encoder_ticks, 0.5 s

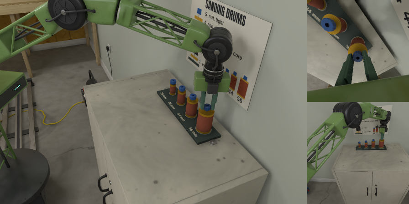R joints 4 57 48 0 74 80, 1119 -75 109, 0 0 -100, 99 11 0, 25. Torso joints 618. Base. Camera 1049 -810 656, -13 80 -59, 98 17 1
2094,2702,2597,2046,2893,2956,25,618,0,0,2048

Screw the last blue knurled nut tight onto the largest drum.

2093,2702,2599,2046,2892,3406,15,618,0,0,2048
